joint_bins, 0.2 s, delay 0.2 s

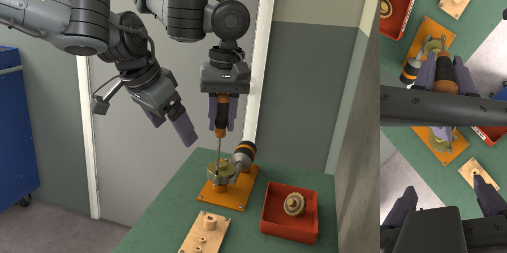R joints -2 46 -53 115 -23 -39 31, 272 -92 202, 26 44 -86, 86 -51 0, 94. L joints 5 -7 -50 82 69 -89 93, 347 -13 196, 1 -1 -100, -93 -37 -1, 28. Torso joints 773. Base. Camera 505 -634 461, -32 86 -40, 93 36 5

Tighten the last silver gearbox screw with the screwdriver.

128 128 128 128 128 128 128 255 125 135 131 136 88 124 80 0 128 128 128 128
